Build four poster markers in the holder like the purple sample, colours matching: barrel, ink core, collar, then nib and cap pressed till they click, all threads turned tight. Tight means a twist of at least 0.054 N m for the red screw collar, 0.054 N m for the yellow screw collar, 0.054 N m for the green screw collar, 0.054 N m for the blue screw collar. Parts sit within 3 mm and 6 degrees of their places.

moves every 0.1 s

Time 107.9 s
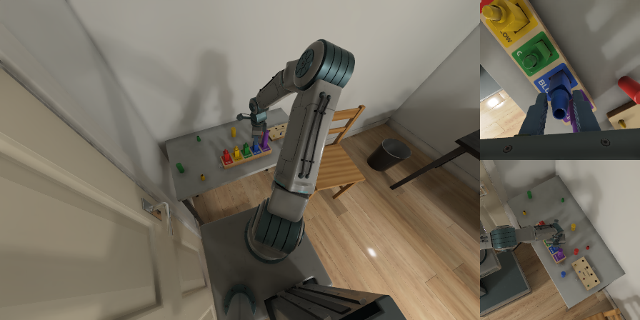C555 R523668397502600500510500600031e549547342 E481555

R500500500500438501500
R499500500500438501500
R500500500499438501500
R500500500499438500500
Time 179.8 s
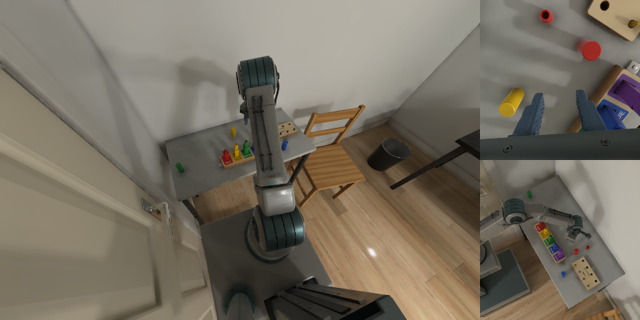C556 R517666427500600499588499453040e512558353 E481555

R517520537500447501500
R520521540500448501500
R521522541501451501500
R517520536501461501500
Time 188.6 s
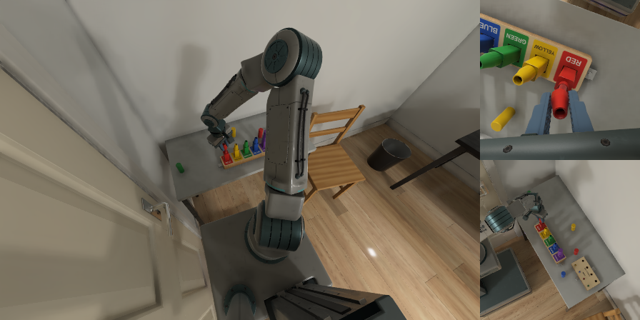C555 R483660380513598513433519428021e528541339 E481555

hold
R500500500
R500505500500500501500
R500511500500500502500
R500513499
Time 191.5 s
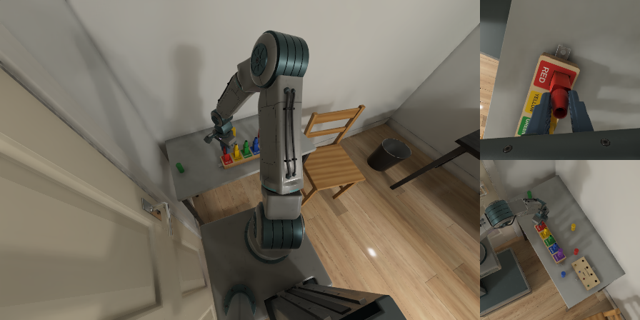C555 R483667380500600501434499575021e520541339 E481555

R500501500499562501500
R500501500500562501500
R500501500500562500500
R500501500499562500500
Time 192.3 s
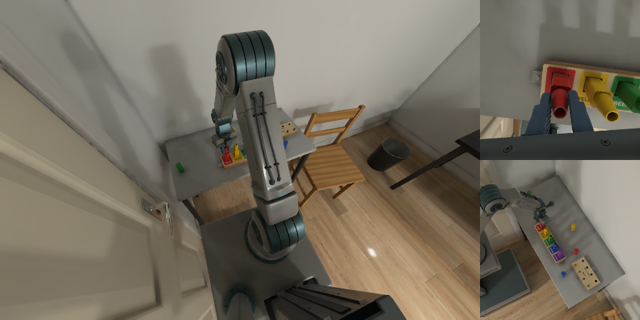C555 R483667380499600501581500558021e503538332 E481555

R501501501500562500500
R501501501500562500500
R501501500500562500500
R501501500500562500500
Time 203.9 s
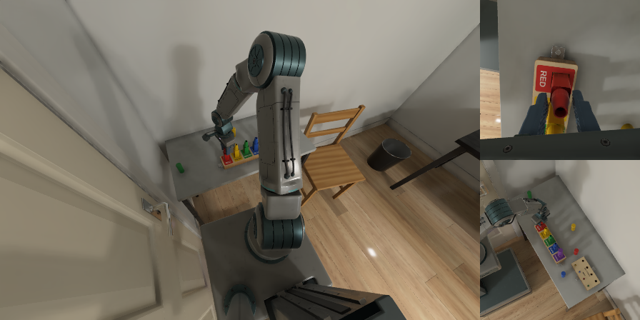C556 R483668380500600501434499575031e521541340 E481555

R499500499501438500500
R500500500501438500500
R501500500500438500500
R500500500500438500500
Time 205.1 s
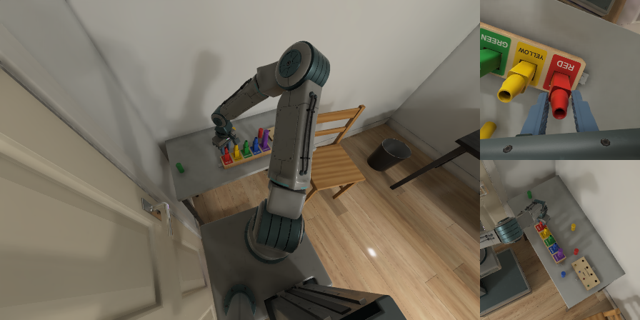C555 R483668380500600501432500427021e538549347 E481555

hold
hold
R500500500500504500500
R501501500500524500500
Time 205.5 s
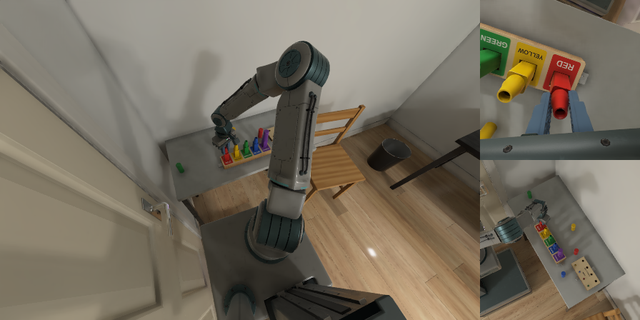C555 R483668380500600501431500428021e537549347 E481555

R501501500500546501500
R500502500499558500500
R500502500499560500500
R500502500499560500500
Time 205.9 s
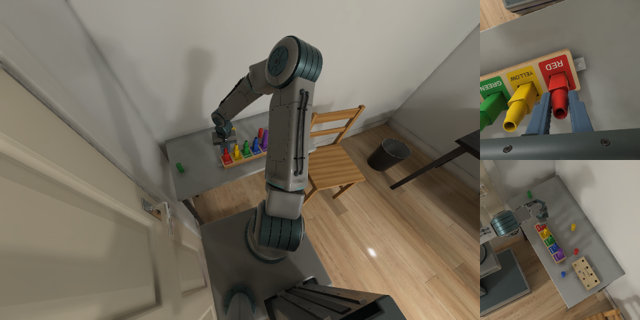C555 R483668380499600501400499493021e530545344 E481555

R501502500499560500500
R500502500499560500500
R500502499499560500500
R501502499499561500500
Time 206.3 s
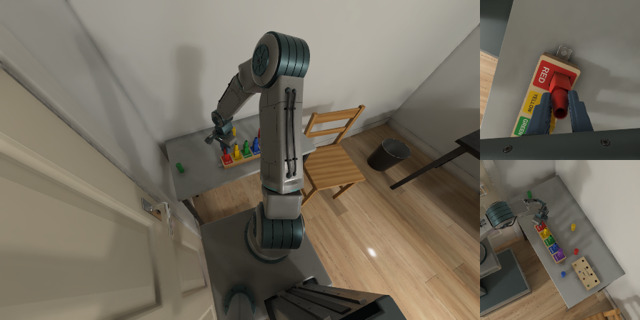C555 R483668380499600501430499571021e521541340 E481555

R501502500499561500500
R501502500499560500500
R501502500499560500500
R501502499499560500500
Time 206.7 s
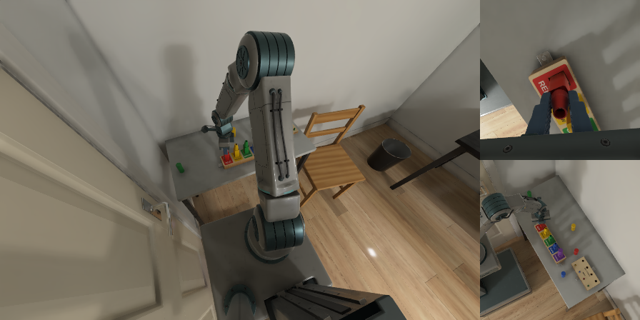C555 R483668380499600501509499600021e513539337 E481555

R501502499499560500500
R501502499499561500500
R501502500499561500500
R501502500499560500500
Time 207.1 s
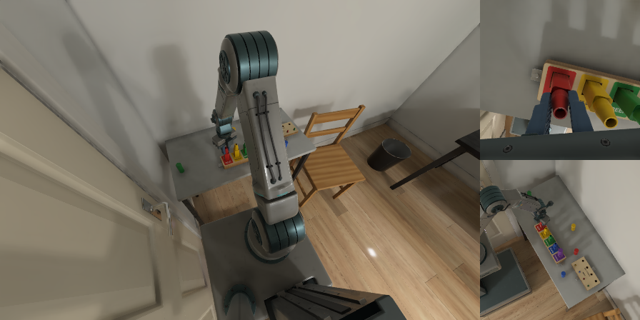C555 R483668380499600501582500558021e504539333 E481555

R501502500500560499500
R501502500500560499500
R501502500500560500500
R501502500500561500500
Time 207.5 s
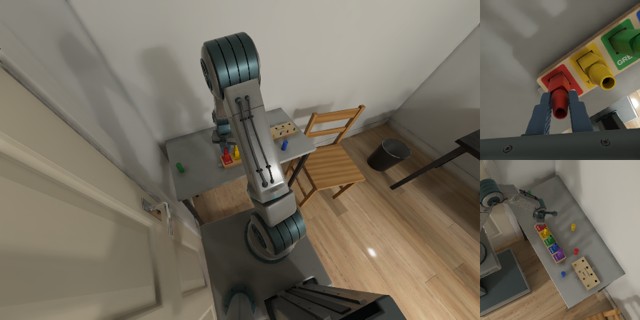C555 R483668380499600501597501476021e496539330 E481555

R501501500500561500500
R501501500500560499500
R501501500500560500500
R501501500500560500500
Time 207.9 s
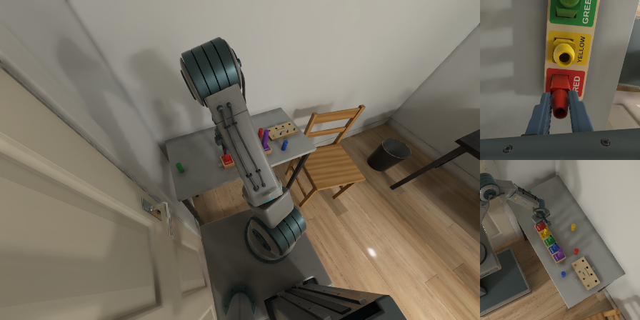C555 R483668380499600501545501411021e487541327 E481555

R501501500501560500500
R501501500501560499500
R501501501501561499500
R501501500500561500500
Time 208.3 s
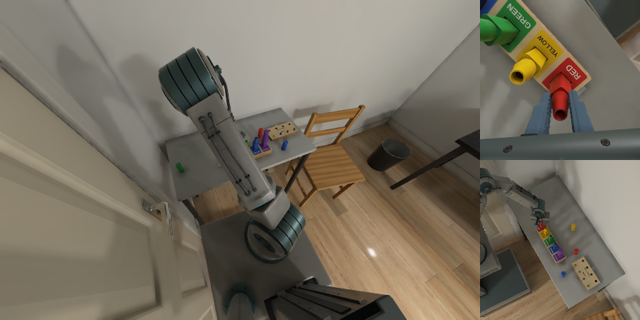C555 R483668380499600501472501404022e478544323 E481555

R500501501501557500500
R500500502501537500500
R501500502501515500500
hold
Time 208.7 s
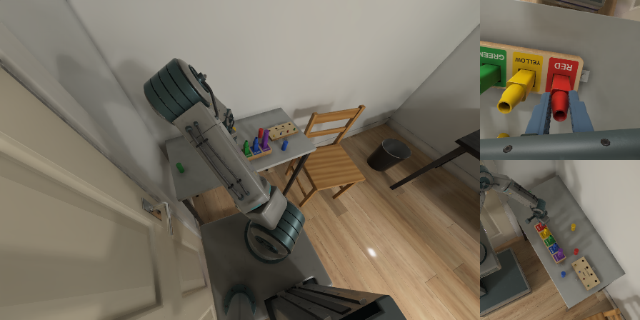C555 R483668380499600500419499441021e472547321 E481555

hold
R501500501501500499513
hold
hold
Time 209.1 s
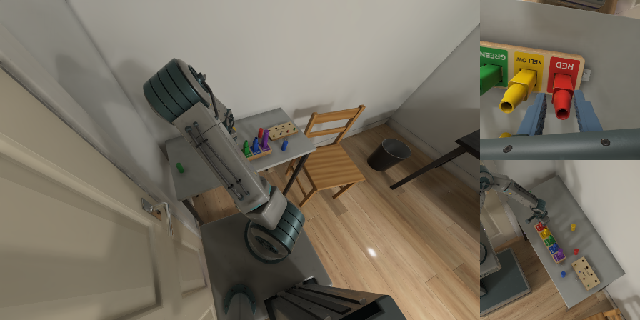C555 R483668380499600501419500442034e472547320 E481555

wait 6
R500500499
hold
hold
hold
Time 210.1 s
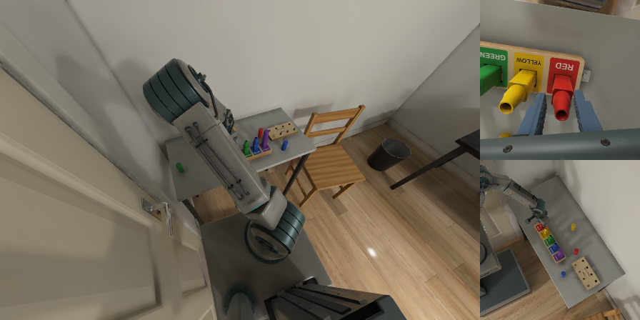C555 R483668380500600501419500441034e472547320 E481555

R498501501500500500481
R497502501
hold
R499501500500502500500
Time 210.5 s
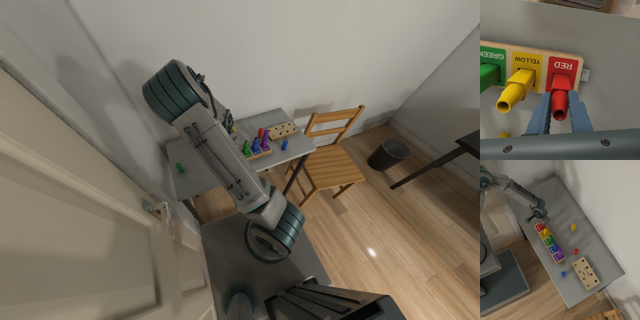C555 R483669380500600501419501442021e471547320 E481555

R500501500500516500500
R500501500500529501500
R499501501500524501500
R500501501500512500500
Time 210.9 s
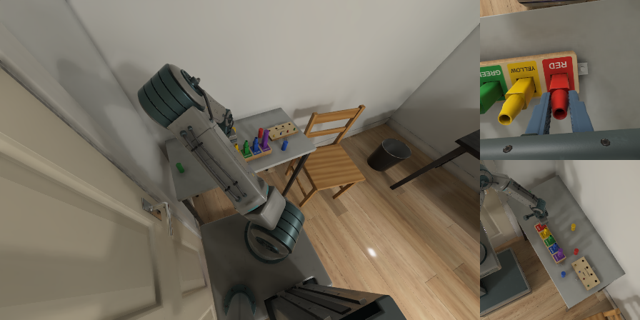C555 R482669380499600501406499466021e469548319 E481555

hold
R500501500
R500501500500501500521
R501501500
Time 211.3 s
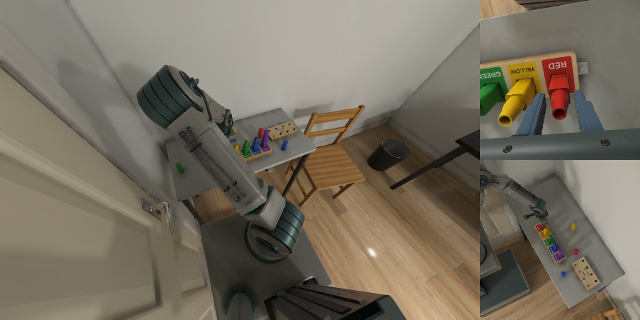C555 R482669380499600501405500468042e469549319 E481555

R501500500500499500500
R501500500500491500500
R501500500500481500500
R501500501500467500500
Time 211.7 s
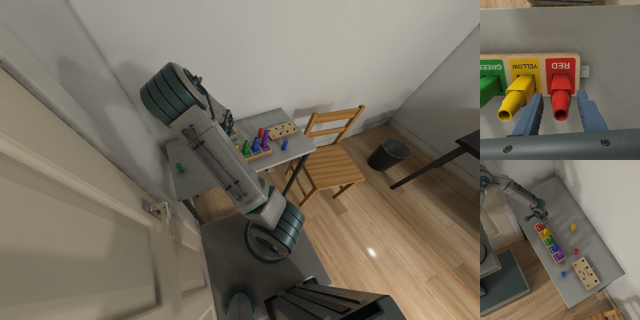C555 R483669380499600501410500456042e470548320 E481555

R500500500499455500500
R499499500499448501500
R499500500499446501500
R500500500499446501500
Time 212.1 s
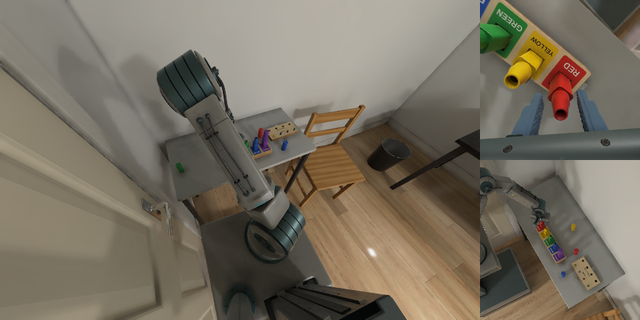C555 R483669380499600500469499405042e478544324 E481555

R501500500499446500500
R505498502500446500500
R511496504500449501500
R519496507499463501500
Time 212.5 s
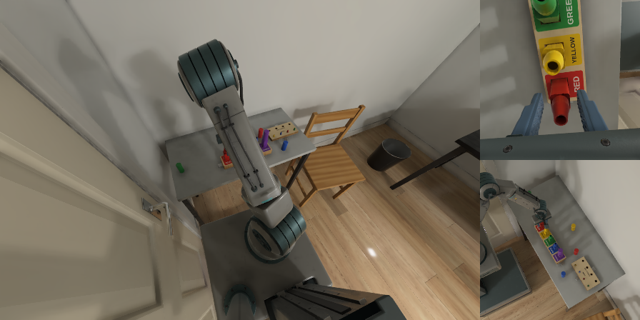C555 R485668381499600499534500406042e487541327 E481555

R525498511499479500500
R526502511500491500500
R523504509500497500500
R515504505
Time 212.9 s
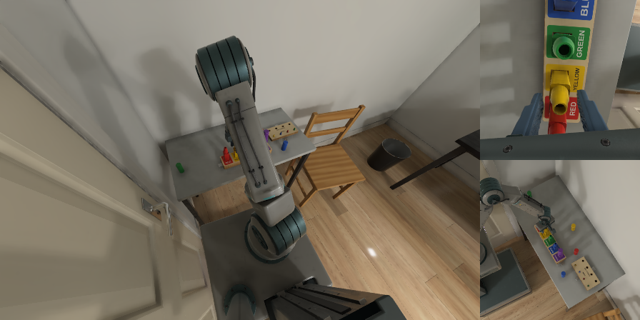C555 R496669385499600499552499415042e494541332 E481555

hold
R500500501
hold
R500499500500500500473
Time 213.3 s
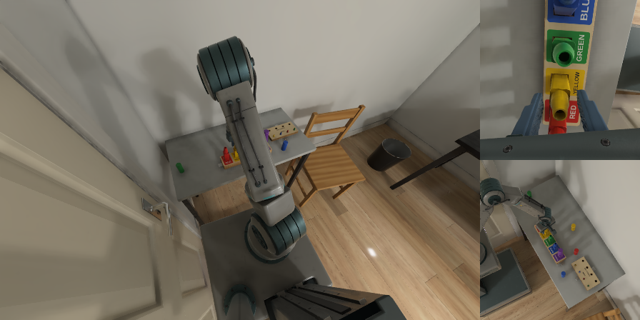C555 R496669386499600499552499415042e494542333 E481555

R500499500
R499498500
hold
hold
hold
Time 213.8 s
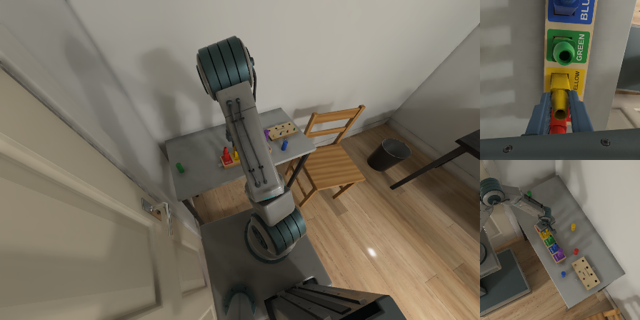C555 R496668386499600499552499415021e494542332 E481555

R500500501500503500500
R500500501500518500500
R500500500500531500500
R499500500500525500500
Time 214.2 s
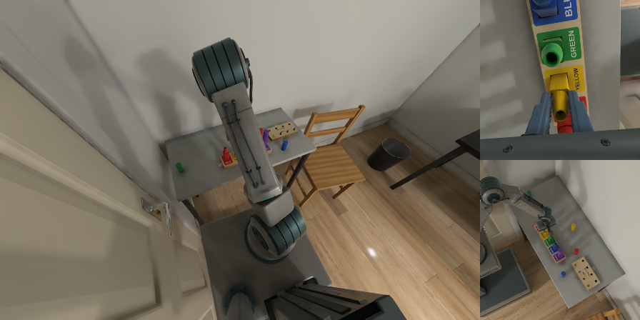C555 R496668386499600499532499405021e492542332 E481555

R499500500500511500500
R499500500
hold
R499500500500501500521
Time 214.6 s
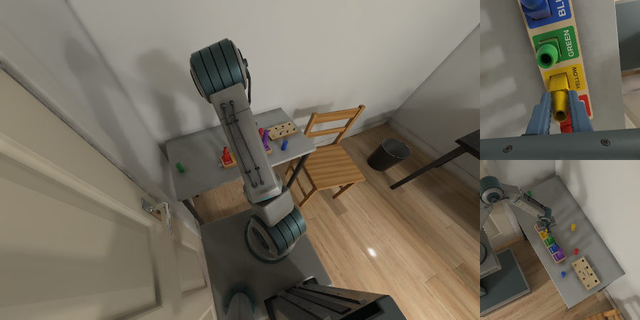C555 R496668386499600499523499403023e491543332 E481555

R500500500
R502499501500500500500
R508497504500495500500
R515496507500490500500
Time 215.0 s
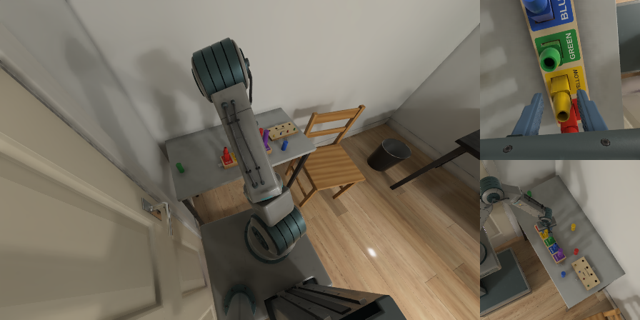C555 R498668387499600499527499404042e492542332 E481555

R522497509500485500500
R526499511499483500500
R524502510499484500500
R520504508500487500500
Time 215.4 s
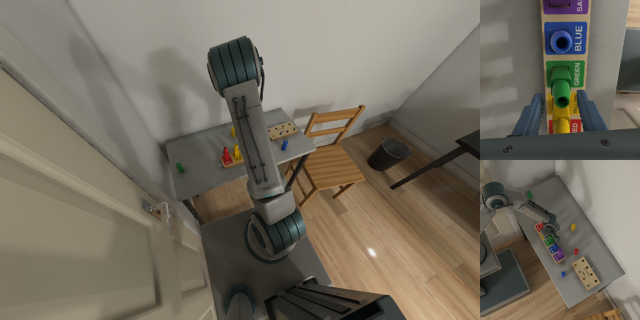C556 R508668391500600498548499412042e499543336 E481555

R511503504500492500500
hold
hold
R500500500
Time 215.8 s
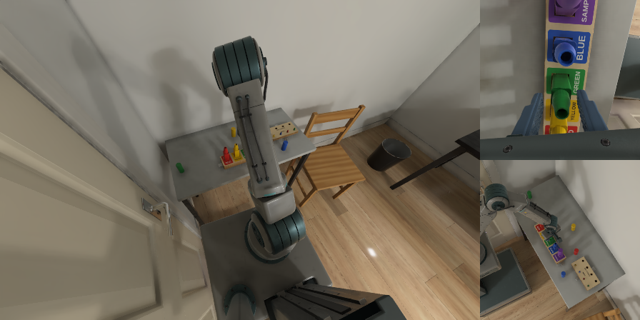C555 R510668392500600498552499415042e501543337 E481555

R501500500500500500474
R500501499
hold
R499501499
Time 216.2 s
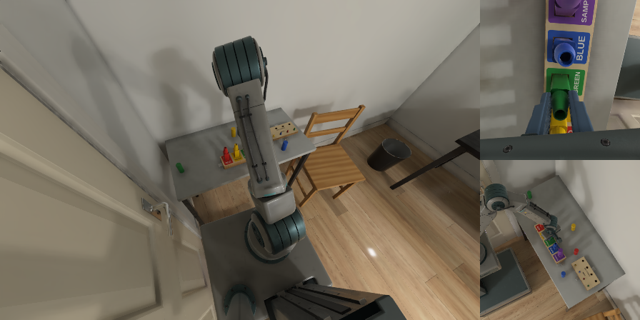C555 R510668392500600499552499415021e501543337 E481555

hold
hold
R500501499500503500500
R500502499500518500500
R500502499500531500500
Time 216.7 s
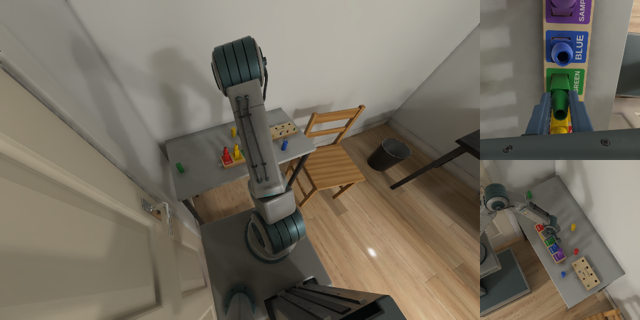C555 R510668391499600499544499410021e500543337 E481555

R500501500500525499500
R500501500499512499500
hold
hold
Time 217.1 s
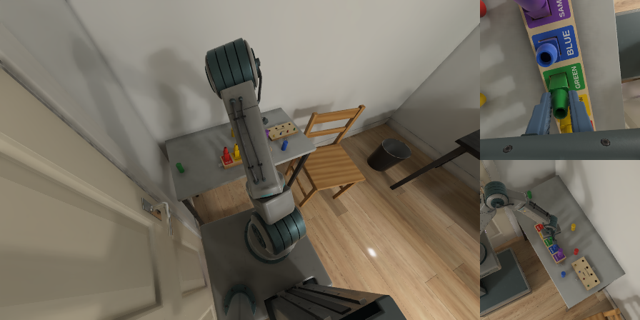C555 R509668391500600498523499403021e497544337 E481555

R500501500500501500521
R501500500500500500500
R507498503500496500500e501500501
R515495507500490500500
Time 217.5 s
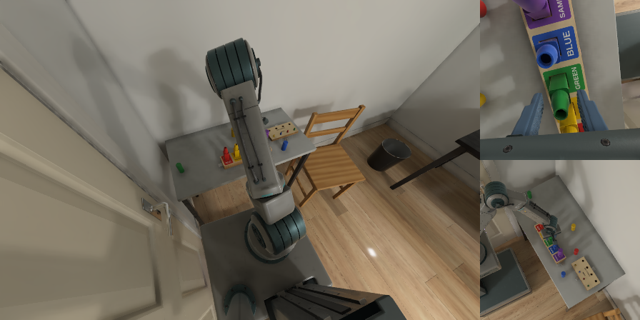C555 R510668392500600499525499403042e498544337 E481555

R522496510500485500500
R526499511500482500500
R524502510500484500500
R520504508500487500500
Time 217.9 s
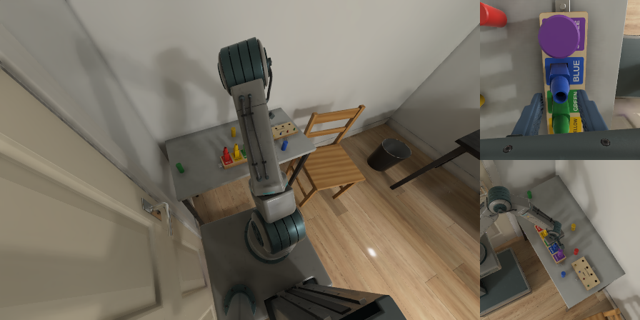C555 R519667395500600499544499410042e504545340 E481555

R511503505500492500500
hold
hold
hold
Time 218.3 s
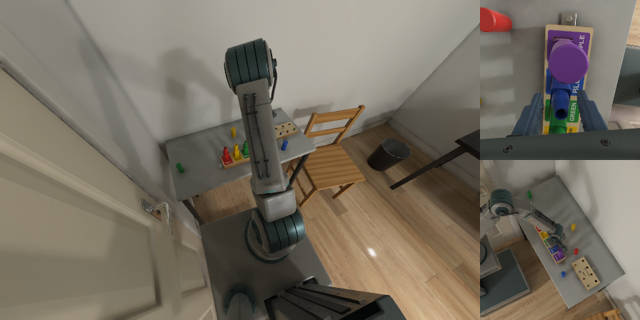C555 R523668397500600499552499415042e507545342 E481555

R500501499500500500474
R499501499
hold
hold
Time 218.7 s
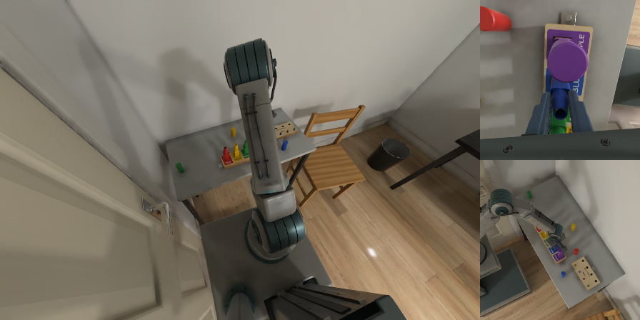C555 R523669397500600499552499415021e506545342 E481555

hold
R500500500499503500500
R500500500500518500500
R500501499500532500500
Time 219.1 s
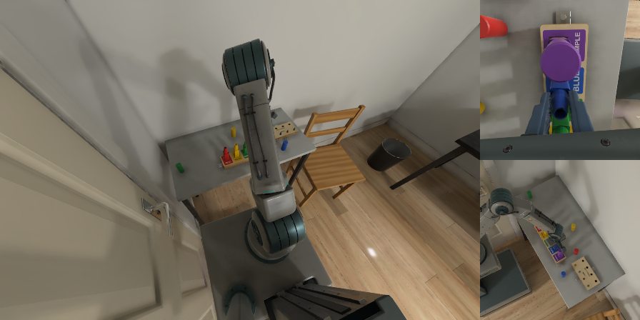C555 R523669397500600499545499411021e505546342 E481555

R500501499500526500500
R500501500499512499500
hold
hold
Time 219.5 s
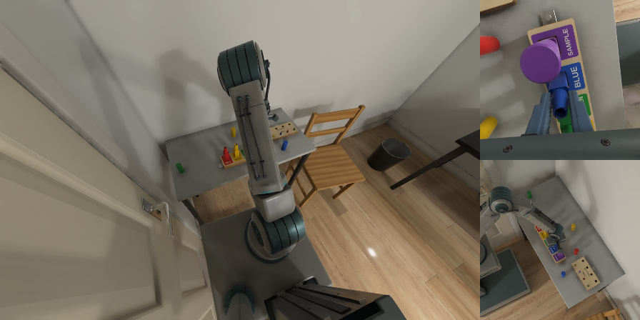C555 R523669397500600498522498403021e503547342 E481555

R500500499500500500492
hold
R501500500500502500500
R501500500500514500500
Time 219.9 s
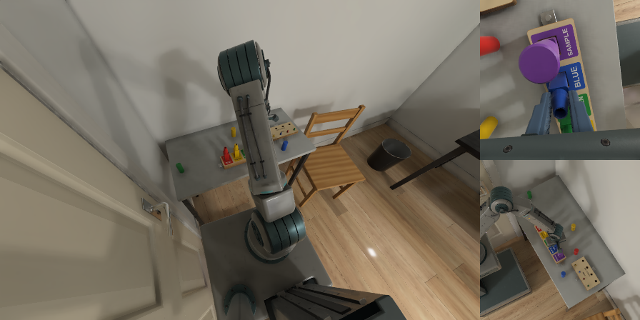C555 R523669397500600499520499402021e503546341 E481555

R501501500500525499500
R500501499499520499500
hold
hold
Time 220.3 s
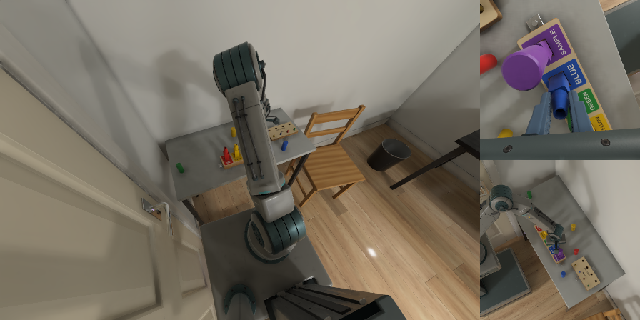C555 R523669397500600499499499400021e501547342 E481555

R500501499500501500513
hold
R500500500
hold
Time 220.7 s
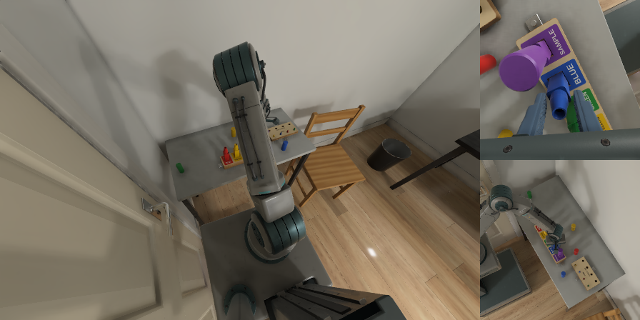C555 R523669397500600499498499400034e501547341 E481555

hold
hold
R500489500
R500475500500499500492
R500457501500495500500
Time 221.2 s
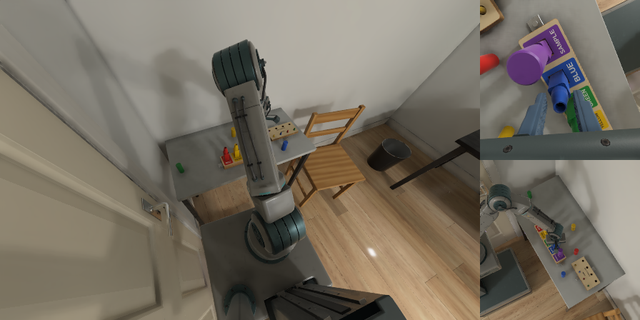C556 R523666396500600499498499400033e501545339 E481555

R503446503500488500500
R516452513499474500500
R530469524499460500500
R540496531499451500500
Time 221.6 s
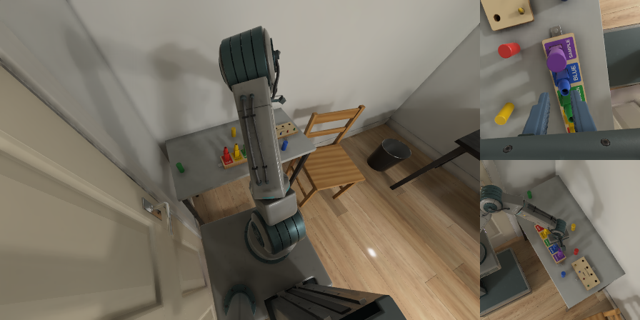C555 R529646402501600499533499405026e507538334 E481555

R541516531500448501500
R539529529500447501500
R537532528500447501500
R537533528500447501500
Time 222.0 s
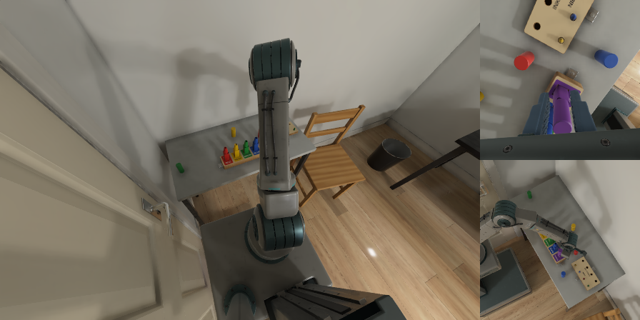C555 R545655414501600499588499453026e522547346 E481555

R537534529500448501500
R539536529500451501500
R537537528500455501500
R528533521501467501500
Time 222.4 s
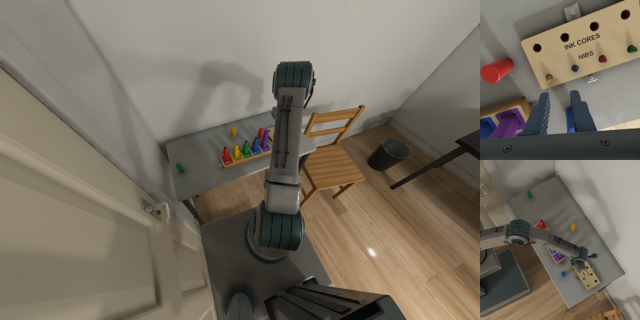C556 R561669426501600499598500521026e539563357 E481555

R515526512501480501500
R505514505501491500500
hold
R500500500
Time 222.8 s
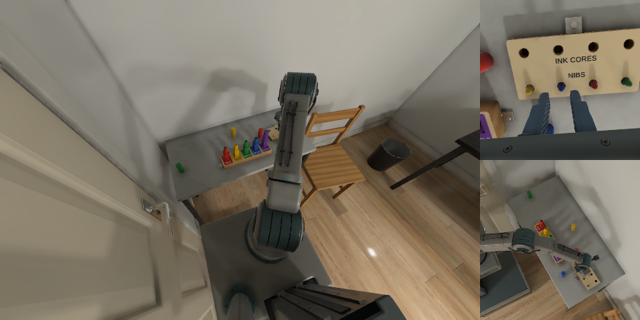C556 R565676429500600500592500539026e544570359 E481555

hold
R500502500
R501511500
R501521499
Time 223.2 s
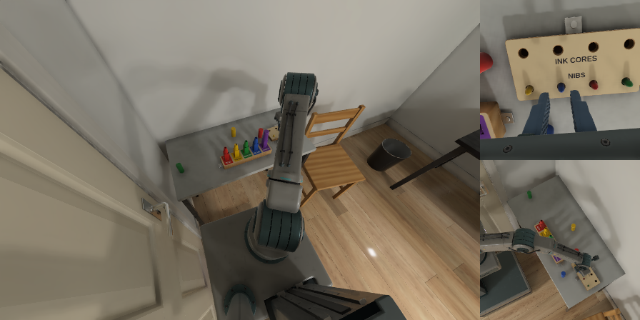C555 R565678429500600500592500539026e544571360 E481555

R501525499
R500521500
R500513500
hold
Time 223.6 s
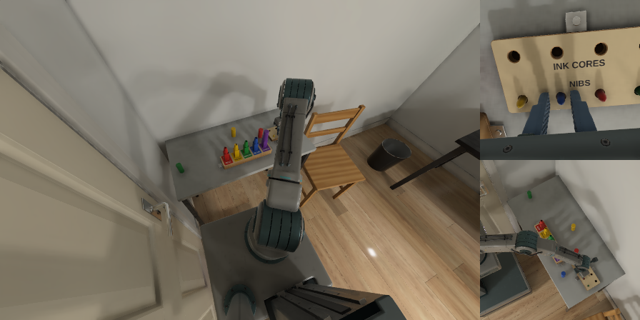C556 R566687429500600500592500539026e545576362 E481555

hold
R500499500500500500474
hold
hold
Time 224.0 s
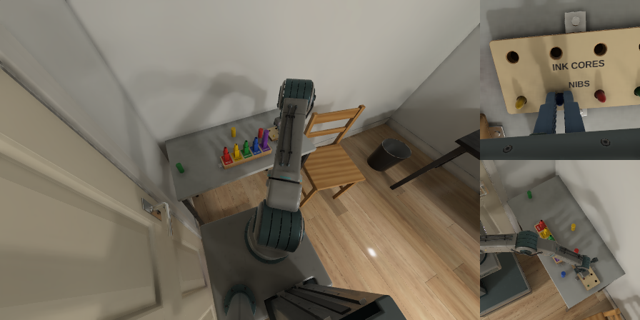C555 R566686429500600500592500539009e545576362 E481555

hold
hold
hold
R500490500
R500478500
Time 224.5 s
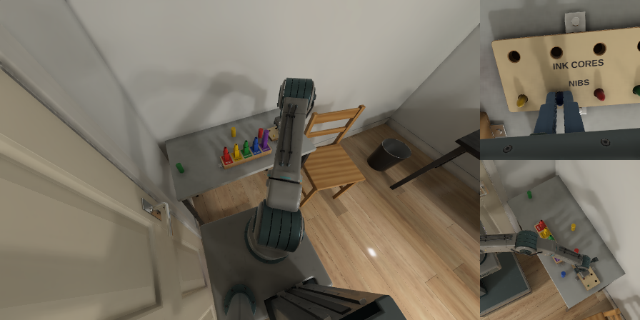C556 R566684429500600500592500539008e545576362 E481555

R499461500e493477491
R497449498
R489444493
R481446485
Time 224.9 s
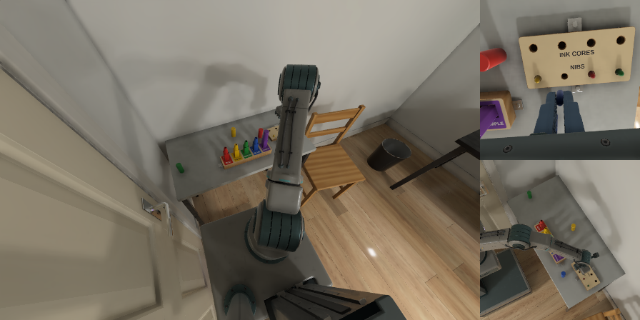C556 R563664427500600500592500539008e541563356 E481555

R470453477
R462460471
R457469467
R454475465
